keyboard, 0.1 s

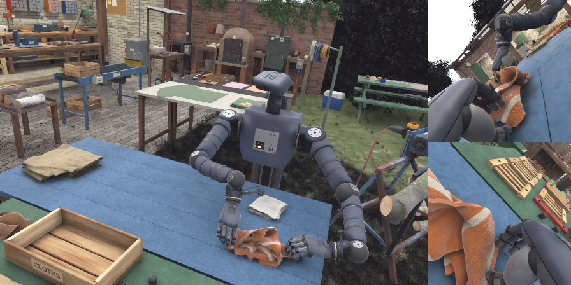R 136 789 978, 0 100 -2, -16 -2 -99, 40, tips 15 20 124, 21 75 125, 4 74 125, -13 75 121, -28 77 109. L 357 792 918, -66 74 13, 72 67 -15, 32, tips 15 -24 124, 21 -70 125, 4 -71 126, -12 -71 122, -27 -73 109. Base. Camera 1621, 3 38 93, 100 -9 0

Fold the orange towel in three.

R> f3 L> a5 w2
